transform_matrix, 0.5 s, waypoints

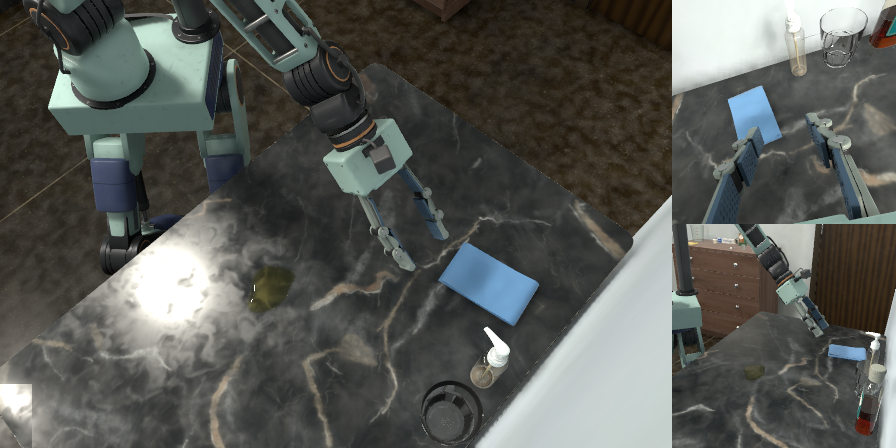R 368 511 114, 50 47 -73, 69 -73 0, 58. Camera 725 428 849, -47 -5 -88, 0 100 -5
matrix: 0.528 0.687 0.500 0.368 0.497 -0.727 0.474 0.511 0.688 -0.002 -0.725 0.114; gripper: 0.058

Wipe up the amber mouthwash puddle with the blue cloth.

matrix: 0.436 0.804 0.405 0.361 0.597 -0.595 0.538 0.580 0.673 0.007 -0.739 0.096
